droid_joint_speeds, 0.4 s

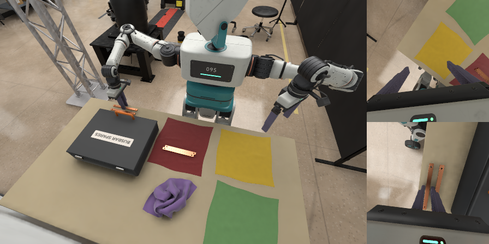R joints 75 117 -85 124 -89 79 -83, 228 -509 22, 0 0 -100, 100 0 0, 19. L joints 114 75 -79 125 117 -113 104, 306 317 217, 0 0 -100, 73 -68 0, 128. Torso joints 329. Base. Camera 822 54 780, -58 -17 -79, -26 97 -2

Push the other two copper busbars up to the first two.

[0.00, -0.11, 0.09, -0.07, 0.03, 0.08, 0.04, 0.49, 0.00, 0.00, 0.00, 0.00, 0.00, 0.00, 0.00, 0.00, 0.000, 0.000, 0.000, 0.000]
